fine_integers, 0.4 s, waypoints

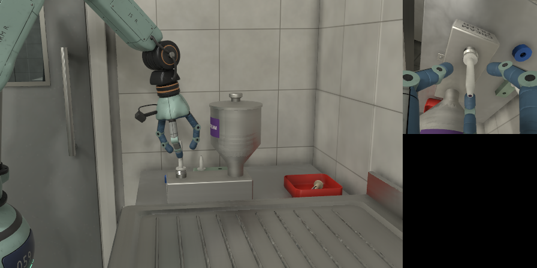R 397 259 140, 17 8 -98, 4 100 9, 54, tips 0 -35 146, 30 18 146, -30 17 146. Base. Camera 459 -824 412, 0 98 -21, 100 0 -1
39686,25947,14000,759,29708,1224,5378,0,-3490,14635,3036,1772,14603,-2990,1744,14641,0,0,0

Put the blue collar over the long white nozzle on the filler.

39316,25851,16108,757,29708,1223,5398,0,-3490,14623,3042,1786,14596,-3012,1743,14639,-4,-9,0
